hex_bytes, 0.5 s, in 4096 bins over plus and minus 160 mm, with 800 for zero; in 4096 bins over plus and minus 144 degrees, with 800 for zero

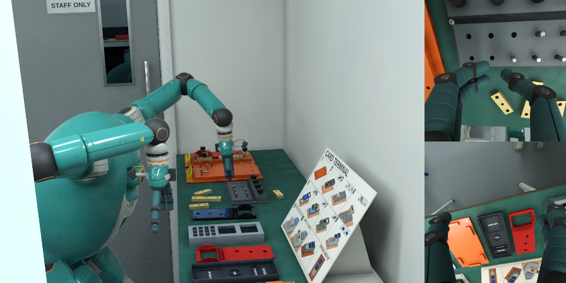R -157 550 1334, 0 100 1, 12 -1 99, 126, tips 0 -75 146, 12 74 147, -12 74 147. L 44 650 1968, 8 99 6, -1 6 -100, 15, tips 0 17 145, 12 -16 146, -12 -15 146. Base. Camera 720, -1 25 97, 100 4 0

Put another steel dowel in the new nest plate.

80080080080080080000080080080080080080080080080083D94E9597FC7FD80AE12800800800800800800800800800800800800
